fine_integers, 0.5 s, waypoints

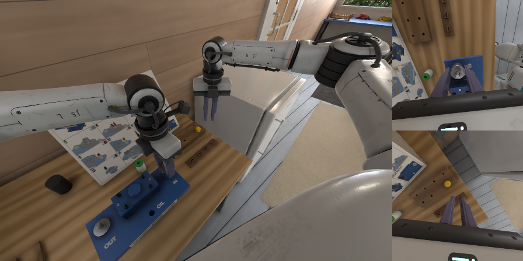R 537 -279 918, 0 0 -100, -40 -92 0, 17. L 387 -43 911, -1 0 -100, -93 -36 1, 39. Base. Camera 143 -34 1312, 63 -29 -72, -42 -91 0
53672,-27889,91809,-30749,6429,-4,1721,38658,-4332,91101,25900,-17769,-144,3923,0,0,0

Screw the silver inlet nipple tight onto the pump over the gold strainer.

53712,-27943,91877,-30745,6440,-1,1721,38761,-4265,91172,25832,-17894,-136,4923,-21,-5,0
